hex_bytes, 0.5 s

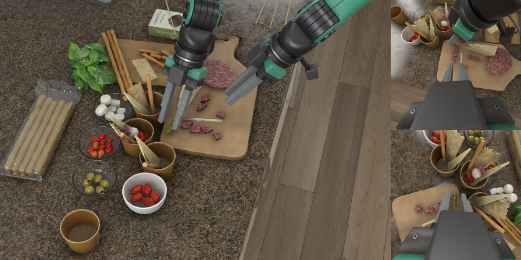R -49 986 867, -28 89 -37, -85 -5 52, 24. L 79 918 876, -61 79 -1, -2 0 100, 14. Base. Camera 1945, 0 76 65, 100 -1 0

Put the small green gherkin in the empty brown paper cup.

7D47FB86A800800800B1C800800800800800800D33800800800
